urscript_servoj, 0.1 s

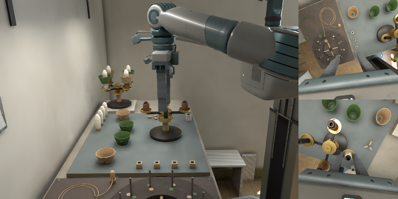R joints 103 33 -102 121 -83 81 -95, 500 -119 164, 0 0 -100, 0 -100 0, 41. L joints 103 49 -84 100 -78 104 -148, 594 299 294, 0 0 -100, -36 -93 0, 70. Torso joints 740. Base. Camera 760 1056 564, -15 -94 -31, -99 16 -3
servoj([1.8039, 0.5830, -1.7782, 2.1078, -1.4461, 1.4066, -1.6500]) # right
rq_move(173) # right
servoj([1.8030, 0.8499, -1.4715, 1.7444, -1.3681, 1.8090, -2.5868]) # left
rq_move(117) # left
set_torso([0.740])
set_base([0.000, 0.000, 0.0000])

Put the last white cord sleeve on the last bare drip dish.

servoj([1.8217, 0.5847, -1.7649, 2.1054, -1.4213, 1.4203, -1.6555]) # right
set_base([0.000, 0.000, -0.0001])
